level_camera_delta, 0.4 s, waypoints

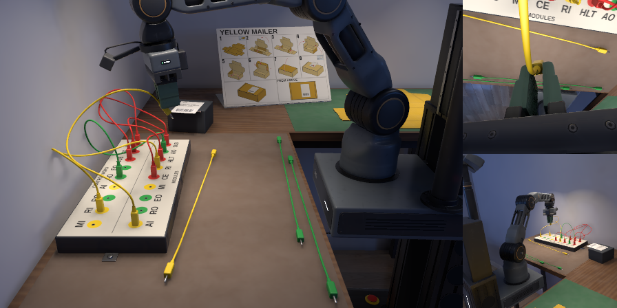R -127 228 806, 11 99 5, -35 -1 94, 11. Base. Camera 442, 0 40 92, 100 0 0

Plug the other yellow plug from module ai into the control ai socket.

R409537463487532554489 B500500500
